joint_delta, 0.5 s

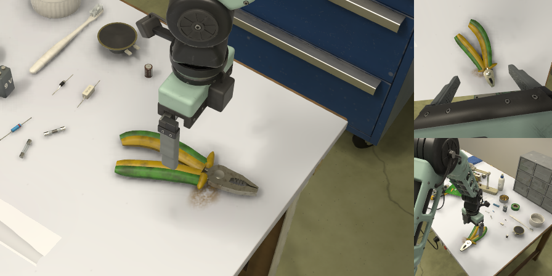R joints -27 36 0 113 0 31 21, 635 87 100, 0 0 -100, 10 -100 0, 110. Torso joints 606. Camera 324 585 827, 31 -54 -78, -82 -57 6

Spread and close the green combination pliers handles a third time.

R500458500491500552500500
